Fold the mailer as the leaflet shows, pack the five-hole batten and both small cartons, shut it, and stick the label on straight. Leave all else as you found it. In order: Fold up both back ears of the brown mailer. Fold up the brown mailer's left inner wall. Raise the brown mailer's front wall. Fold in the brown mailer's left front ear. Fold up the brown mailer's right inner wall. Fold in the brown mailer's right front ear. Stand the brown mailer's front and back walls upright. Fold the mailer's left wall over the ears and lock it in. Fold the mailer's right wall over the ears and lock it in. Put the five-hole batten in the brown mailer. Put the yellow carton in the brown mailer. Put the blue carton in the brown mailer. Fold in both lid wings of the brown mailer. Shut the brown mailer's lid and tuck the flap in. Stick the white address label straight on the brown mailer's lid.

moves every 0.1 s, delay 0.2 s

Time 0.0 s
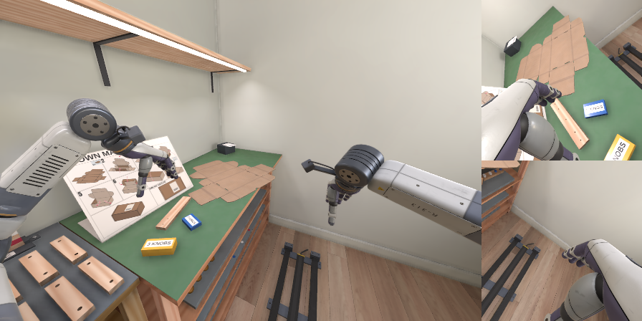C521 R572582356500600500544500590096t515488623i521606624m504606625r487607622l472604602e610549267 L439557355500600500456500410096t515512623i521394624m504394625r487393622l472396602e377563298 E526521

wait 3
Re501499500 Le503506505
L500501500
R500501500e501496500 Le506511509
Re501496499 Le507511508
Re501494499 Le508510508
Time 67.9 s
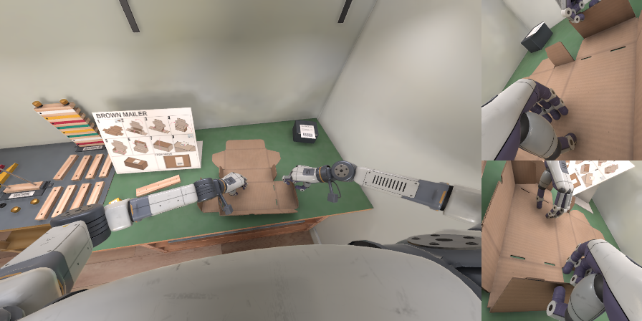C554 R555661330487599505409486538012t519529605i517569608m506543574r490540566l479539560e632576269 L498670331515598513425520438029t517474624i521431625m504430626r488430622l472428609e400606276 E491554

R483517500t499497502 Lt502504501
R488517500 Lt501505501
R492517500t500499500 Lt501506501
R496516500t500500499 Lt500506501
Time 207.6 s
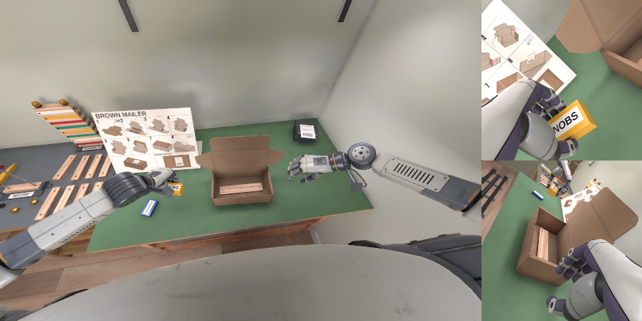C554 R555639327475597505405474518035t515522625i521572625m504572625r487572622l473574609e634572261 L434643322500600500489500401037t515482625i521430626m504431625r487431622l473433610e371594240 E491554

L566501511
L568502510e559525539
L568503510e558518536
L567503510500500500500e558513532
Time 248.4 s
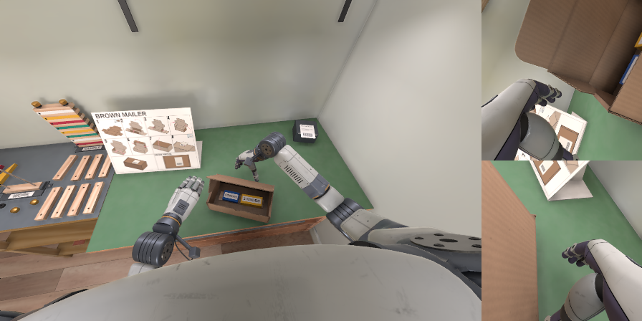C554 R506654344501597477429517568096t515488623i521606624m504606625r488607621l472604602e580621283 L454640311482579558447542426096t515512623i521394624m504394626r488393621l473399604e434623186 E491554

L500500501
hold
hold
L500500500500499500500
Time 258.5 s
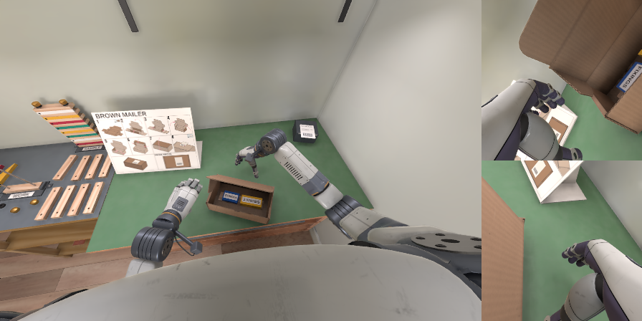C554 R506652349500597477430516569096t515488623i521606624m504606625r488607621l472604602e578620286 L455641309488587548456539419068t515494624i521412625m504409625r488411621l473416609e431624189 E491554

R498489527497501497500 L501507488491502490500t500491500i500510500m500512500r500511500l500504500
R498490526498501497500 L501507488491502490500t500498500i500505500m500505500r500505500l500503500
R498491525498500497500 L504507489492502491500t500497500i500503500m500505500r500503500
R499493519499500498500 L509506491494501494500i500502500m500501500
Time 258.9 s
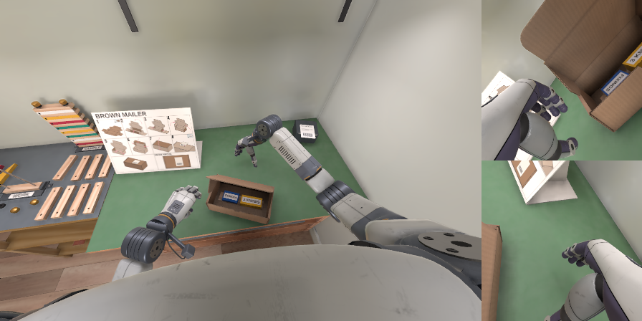C554 R505647361504596472432523569096t515488623i521606624m504606625r488607621l472604602e571613299 L456644303504594535460534415036t515478625i521429625m504427625r488428621l472426609e423622188 E491554

R500496511 L515505493495500496500t500491498i500505499m500502499
R501498504 L520503496497499498500t500496499i500502500m500501500r500501500
L523503497498499500500t500501500i500499500
L524502497498498501500t500503501e523505501
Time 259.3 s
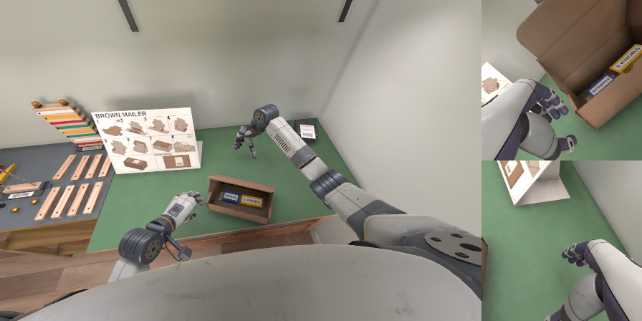C554 R505645368506595471432526569096t516488623i521606624m504606625r488607621l472604602e568610303 L459646300512595528461530413030t515475624i521432625m505429625r488430621l472428609e423622188 E491554

L523503497498498501500e514504502
R500501500 L522502497498499501500e508503504
L522503498498499501500e506503505
L523502498498499501500e506504507
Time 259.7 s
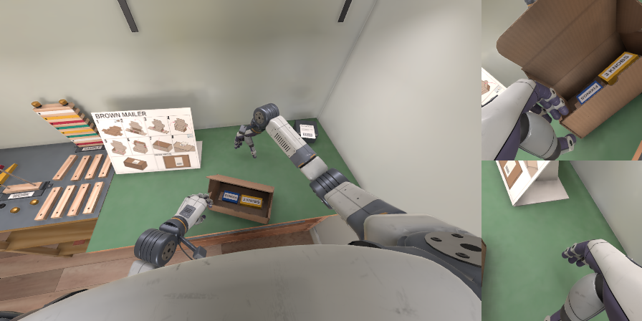C554 R505645368506596471432525569096t516488623i521606624m504606625r488607621l472604602e568610303 L468648299511596525463527411030t515476624i521431625m505430625r488430621l472428609e431623188 E491554

L523503499497499501500e505506510
L521502502496499501500e504509517
L519501506495499502500e503511524
L517500509494500502500e502513530
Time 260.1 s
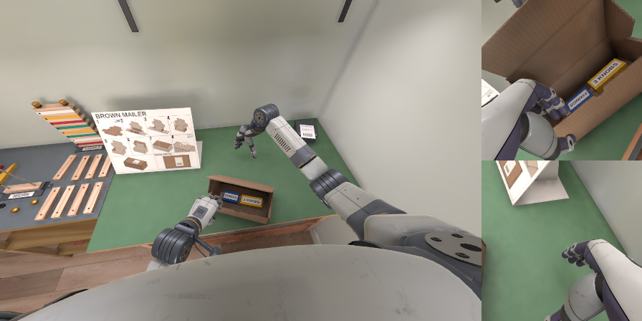C554 R505645368506596471432525569096t516488623i521606624m504606625r488607621l472604602e568610303 L477649298509597523464524410030t515476624i521431625m505430625r488430621l472428609e433625191 E491554

L517500510493500502500e501513535
L516501510493500502500e499512536
L514503509494500503500e497509535
L510509507495500502500e491506528
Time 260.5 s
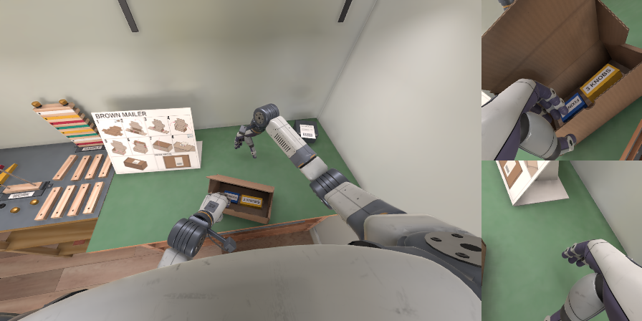C554 R505645368506596471432525569096t516488623i521606624m504606625r488607621l472604602e568610303 L484649300506599515464516408030t515476624i521431625m505430625r488430621l472428609e434630202 E491554

L506515505e486502519
L502521502e486500507
L500522500e491498499
L500519499e496498496
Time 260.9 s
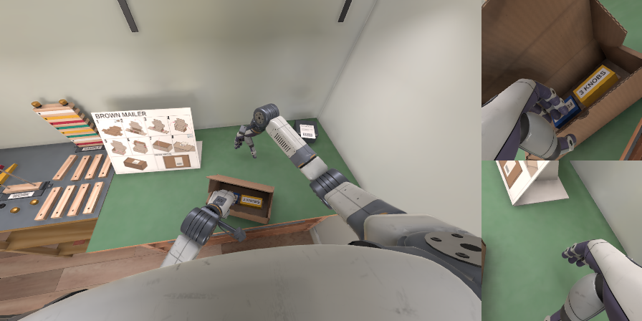C554 R505645368506596471432525569096t516488623i521606624m504606625r488607621l472604602e568610303 L488652303503600508464509407030t515476624i521431625m505430625r488430621l472428609e431632213 E491554

L501513499500500500500
L500507500
hold
hold
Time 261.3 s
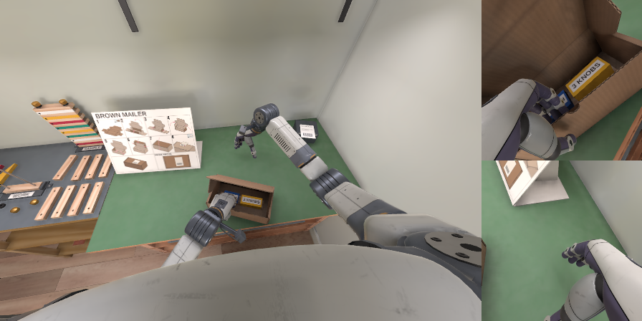C554 R505645368506596471432525569096t516488623i521606624m504606625r488607621l472604602e568610303 L488660303503600508464509407030t515476624i521431625m505430625r488430621l472428609e429632212 E491554

L500500500
hold
Lt500496500i500503500m499503500r500503500l500503500
Lt500495500i500505500m499505500r500505500l500505500
Lt500495500m500505500l500505500
Lt500495500i500505500m500505500r500505500l500505500
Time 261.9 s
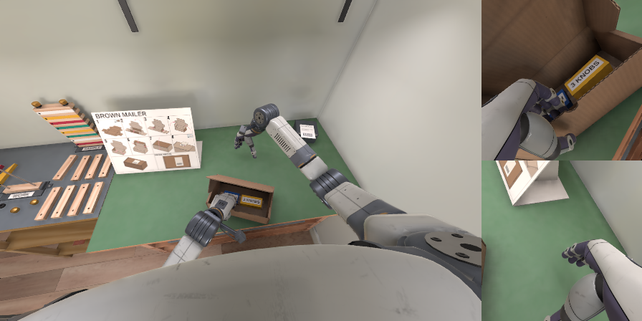C554 R505645368506596471432525569096t516488623i521606624m504606625r488607621l472604602e568610303 L488660303503600508464509407027t515474624i521432625m504432625r488432621l472429609e429632212 E491554

Lt500496500i500505500m500505500r500505500l500505500
Lt500496500i500505500m500505500r500505500l500506500
Lt500496500i500505500m500505500r500505500l500506500
Lt500496500i500505500m500505500r500505500l500506500
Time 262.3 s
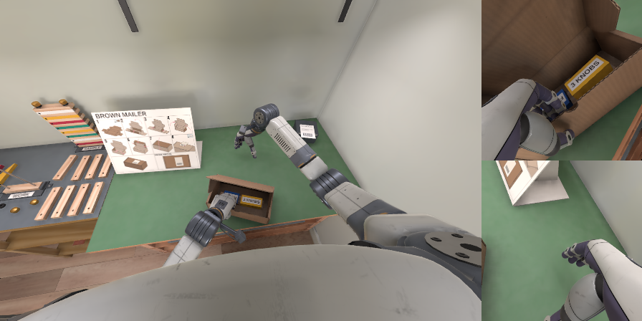C554 R505645368506596471432525569096t516488623i521606624m504606625r488607621l472604602e568610303 L488660303503600508464509407014t515468624i521439625m504438625r488438621l472436609e429632212 E491554

Lt500495500i500505500m500505500r500505500l500506500
Lt500495500i500505500m500505500r500505500l501506500
Lt500495500i500501500m500505500r500505500
Lt500495500m500504500
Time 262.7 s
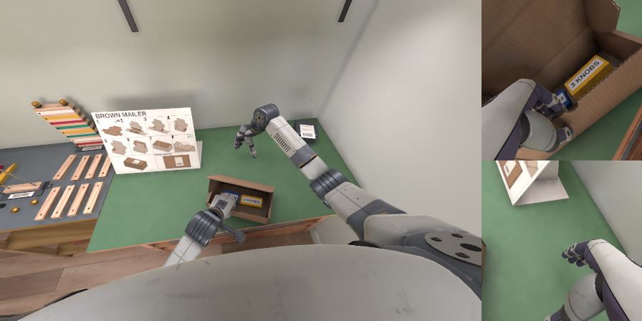C554 R505645368506596471432525569096t516488623i521606624m504606625r488607621l472604602e568610303 L488660303503600508464509407002t515462625i521445626m504445625r488445622l472445610e429632212 E491554

Lt500494498i499505498m500501499r500505500l500503500
Lt501486494i499510496m501503497
Lt502479490i499514495m501505496r500503498
Li499512495r501504498
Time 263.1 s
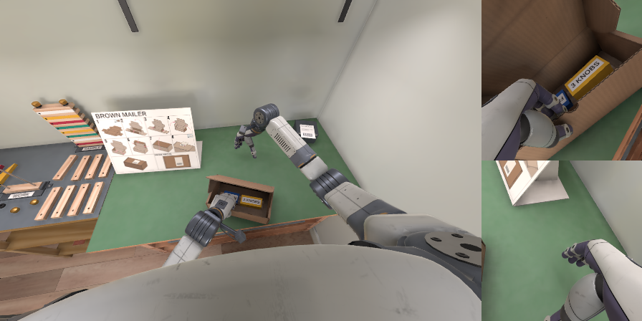C554 R505645368506596471432525569096t516488623i521606624m504606625r488607621l472604602e568610303 L488660303503600508464509407000t515461625i521445626m504447626r487449622l473448610e429632212 E491554

Lm500505498l500501500
Li499512495r501503499
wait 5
L501500502
L502500504500498500500
L503500510500495500500e507503509
L505500515500492500500e507504516
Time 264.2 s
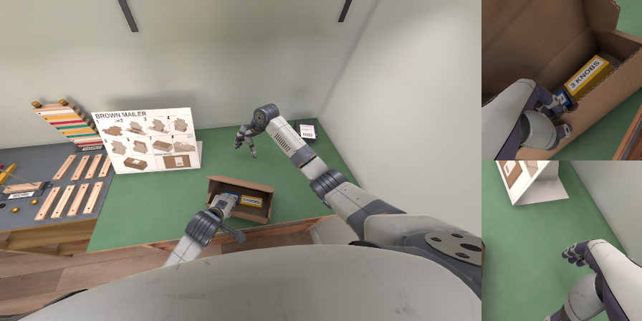C554 R505645368506596471432525569096t516488623i521606624m504606625r488607621l472604602e568610303 L488660303503600508464509407000t516460624i521447625m504448625r488450622l472450610e430632212 E491554

L506500519500490500500e507504522
L508500520500488500500e510504524
L508500519500487500500e511503523
L508500518500486500500e511503523
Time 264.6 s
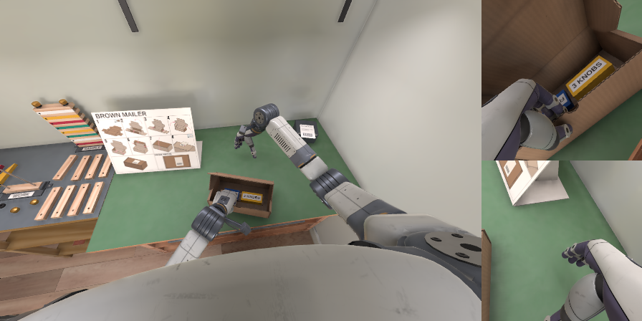C554 R505645368506596471432525569096t516488623i521606624m504606625r488607621l472604602e568610303 L490660308502600508472509404000t516460624i521447625m504448625r488450622l472450610e432633217 E491554

L507500515500489500500e509502519
L505500511500492500500e506501515
L503499506500495500500i499511496m500504498r500504498l501501499e503500509
Le501500504
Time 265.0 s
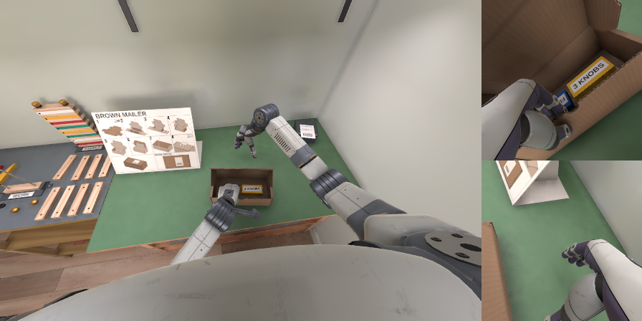C554 R505645368506596471432525569096t516488623i521606624m504606625r488607621l472604602e568610303 L493660315501600509489509401000t516460624i521447625m504448625r488450622l472450610e436634226 E491554

R500500500
hold
hold
L500500500
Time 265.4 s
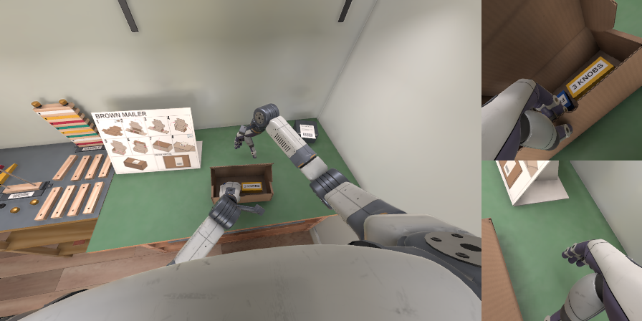C554 R505645368506596471432525569096t516488623i521606624m504606625r488607621l472604602e568610303 L493660317501600509493509401000t516460624i522447626m504448625r487450621l473451609e436634228 E491554

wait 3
Lt500489496i499506497m500502499r501502499
Lt500499500i500501500m500501500r500501500
Lt500502500i500498500m500498500r500498500l500498500
Lt500504500i500496500m500496500r500496500l500496500
Lt500508499i500490499m500489500r499485501l499487500
Lt499517499i500482499m500482500r500483500l499482501
Lt499513500i499486500r501488499
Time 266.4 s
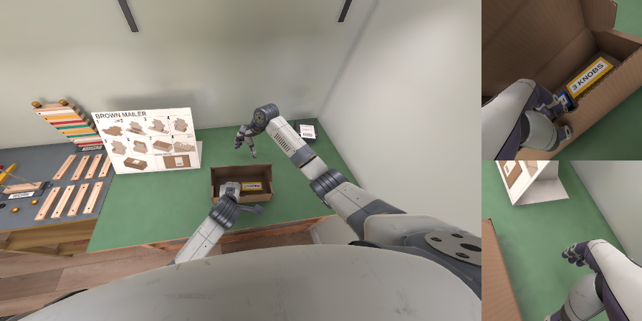C554 R505645368506596471432525569096t516488623i521606624m504606625r488607621l472604602e568610303 L493660317501600509493509401003t516463624i522444626m504446625r487448621l473449609e436634228 E491554

Lr501491499l500490500
Ll500493500
hold
Ll500497500
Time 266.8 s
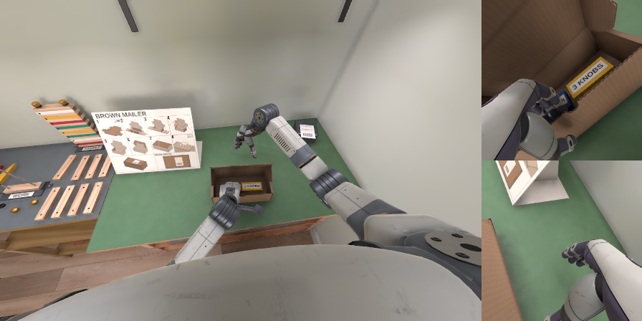C554 R505645368506596471432525569096t516488623i521606624m504606625r488607621l472604602e568610303 L493660317501600509493509401034t515477624i521428625m504429625r488432621l472431610e436634228 E491554

hold
hold
L500499500e495500504
L500496500e491499509
L500490500e490499512
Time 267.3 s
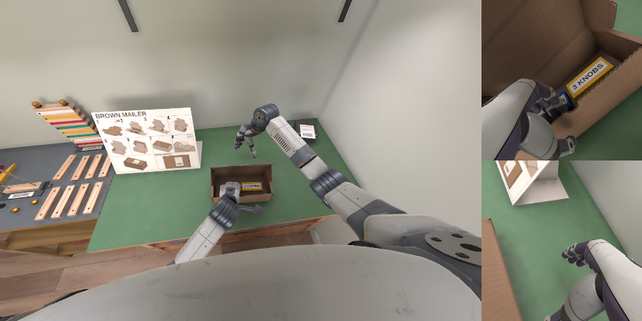C554 R505645368506596471432525569096t516488623i521606624m504606625r488607621l472604602e568610303 L494660317501600509493509401035t515478624i521428625m504428625r488428621l472426610e437634228 E491554

L500484499e497499509
L501477499500499500500e502500507
L501474496501501500500
L503473491503505499500
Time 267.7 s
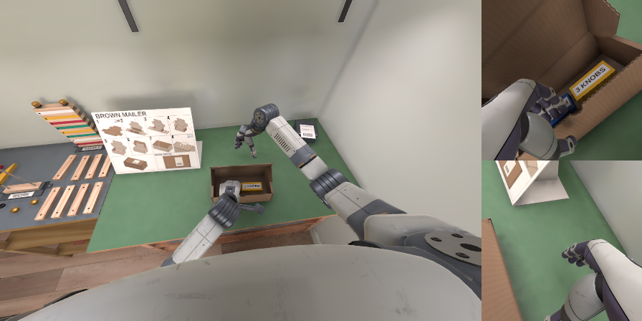C554 R505645368506596471432525569096t516488623i521606624m504606625r488607621l472604602e568610303 L494655316501600509494509401035t515478624i521428625m504428625r488428621l472426610e434634232 E491554

L504476484505511499500
L505477478507517498500
L506478475509521498500e473496485
L506479476510522497500
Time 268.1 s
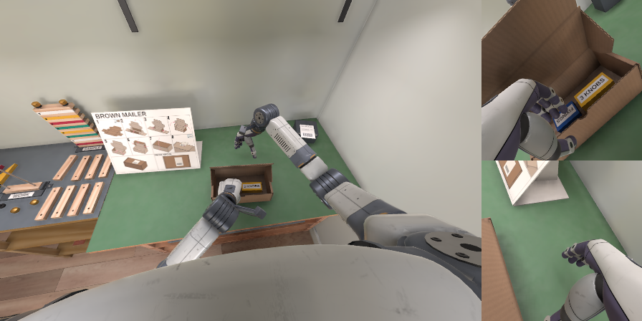C554 R505645368506596471432525569096t516488623i521606624m504606625r488607621l472604602e568610303 L495646312503599513484514402035t515478624i521428625m504428625r488428621l472426610e432634232 E491554

L509478481510521495500
L511477488511521494500
L512476495511520492500
L513476498511520491500
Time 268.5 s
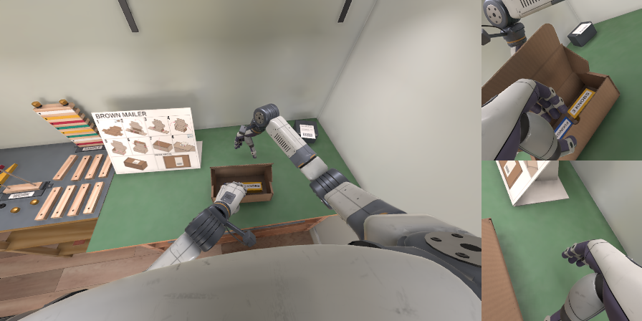C554 R505645368506596471432525569096t516488623i521606624m504606625r488607621l472604602e568610303 L498637304513596524458528413035t515478624i521428625m504428625r488428621l472426610e421632228 E491554

L513476499511519491500
L513477499511519491500
L512479499510517492500
L509485500508513494500
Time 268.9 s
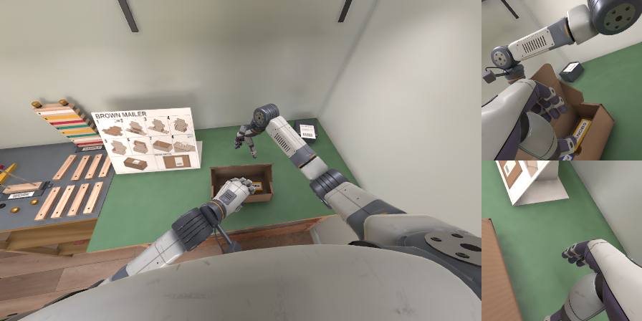C554 R505645368506596471432525569096t516488623i521606624m504606625r488607621l472604602e568610303 L504627303531589533441545433035t515478624i521428625m504428625r488428621l472426610e410628233 E491554

L506490500505508496500
hold
hold
hold
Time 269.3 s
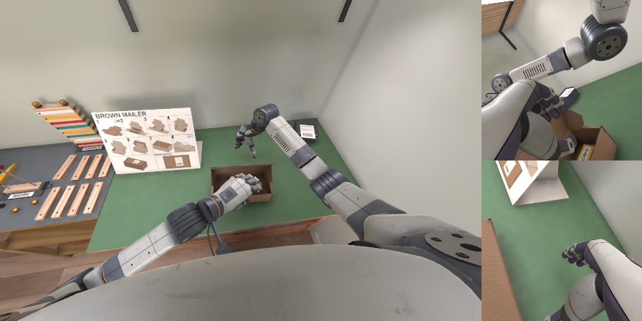C554 R505645368506596471432525569096t516488623i521606624m504606625r488607621l472604602e568610303 L508621303543583535436555447035t515478624i521428625m504428625r488428621l472426610e402624239 E491554

hold
Lt501500500i500499500
Lt517492500i501489501m500494502r500498501
Lt542472491i502465496m500477505r499488502l499495499
Lt550453476i504444482m500447497r498464500l495485498
Lt532440460i504448476m501434480r496440484l491468490
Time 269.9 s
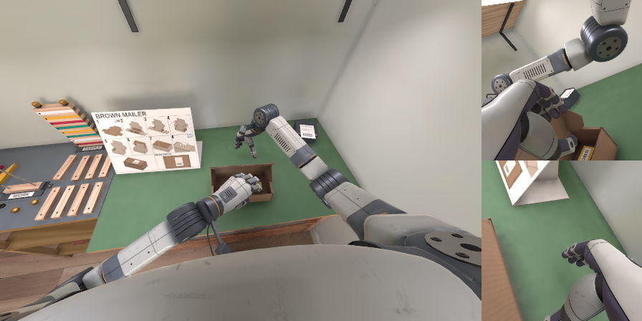C554 R505645368506596471432525569096t515488623i521606624m504606625r488607621l472604602e568610303 L508621303543583535436556447036t519477624i521425626m504427625r488428621l472426610e402623239 E491554

Lt500443457i503469480m501453479r496449480l490462480
Lt487464473i502486487r498471482l494471481
Lt487484488i501493492m500488489r499489491
Lt493495498m500493493r499492492l499494493
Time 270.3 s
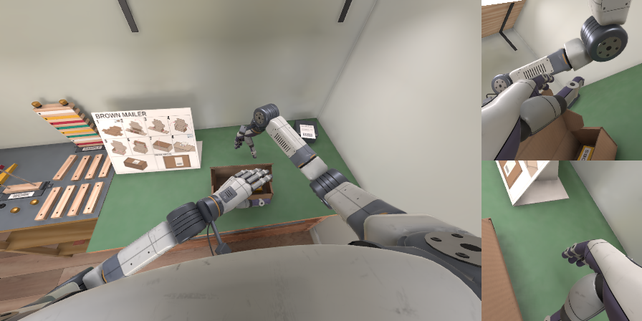C554 R505645368506596471432525569096t516488623i521606624m504606625r488607621l472604602e568610303 L508621303543583535436556447031t566405580i526362603m504356611r483365607l462388595e402623239 E491554

Lt496499500i500498498m500495495
Lm500498498
Lt499500500
L499500502
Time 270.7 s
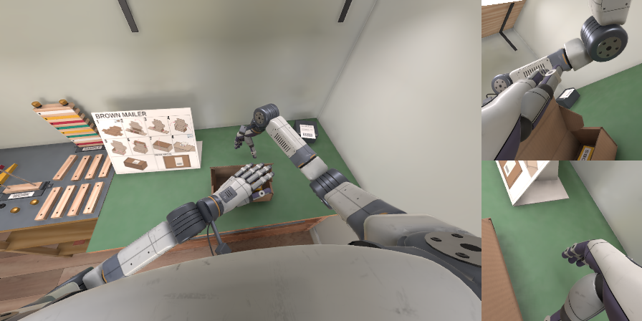C554 R505645368506596471432525569096t516488623i521606624m504606625r488607621l472604602e568610303 L508621303543583535436556447029t556396575i527357597m504348603r482356599l461378586e402623239 E491554

L496500506
L493501512
L488502520
L485502527500501499500
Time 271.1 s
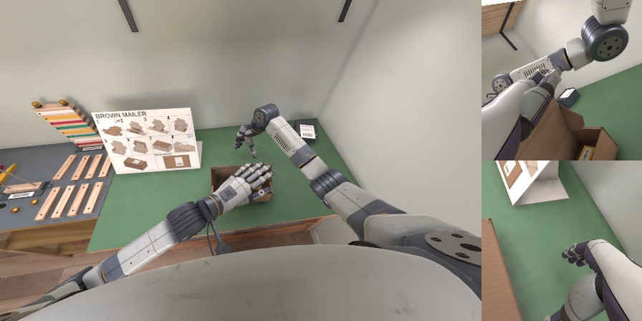C554 R505645368506596471432525569096t516488623i521606624m504606625r488607621l472604602e568610303 L507621304543583535436556447030t555396575i527357597m504346602r482355598l461378585e401623240 E491554

L483503529
L485505526
L490509517
L494513507
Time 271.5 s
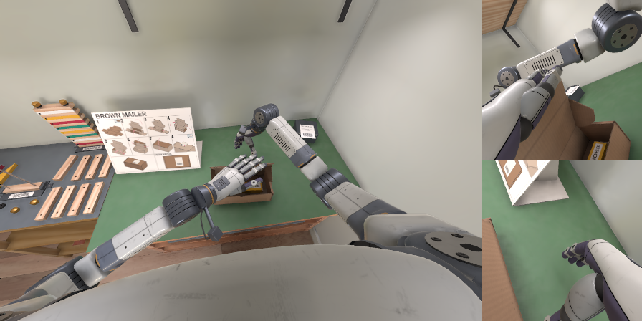C554 R505645368506596471432525569096t516488623i521606624m504606625r488607621l472604602e568610303 L502622313544583535436556448030t555396575i527357597m504346602r482355598l461378585e395618246 E491554

L498516497
L500517489
L502517483
L502517480i500501501l500499500
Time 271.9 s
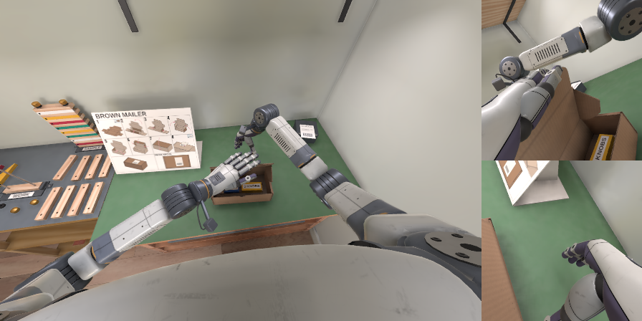C554 R505645368506596471432525569096t516488623i521606624m504606625r488607621l472604602e568610303 L499627317544583535436556448030t555396575i527357597m504346602r482355597l461378585e393616247 E491554

L502519480r500501501
L502520481i500501502r500501500l500501501
L501521482i500501502l499500500
L501521482i500500501r500499499l499500500
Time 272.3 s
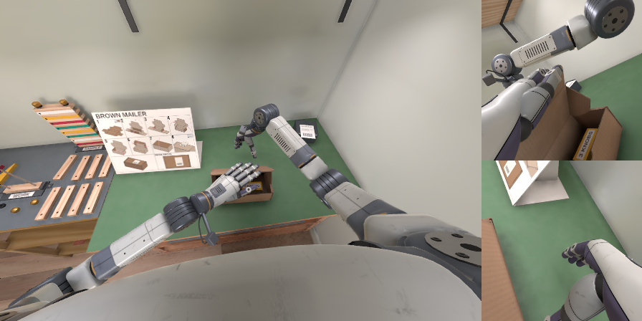C554 R505645368506596471432525569096t515488623i521606624m504606625r488607621l472604602e568610303 L500633310544583535436556448030t555396575i527357597m504346602r482355598l460376584e393618238 E491554

L501521484i500500499
L501520486i499500500l500501501
L501516490i499502502l500501501
L500511493i500499498
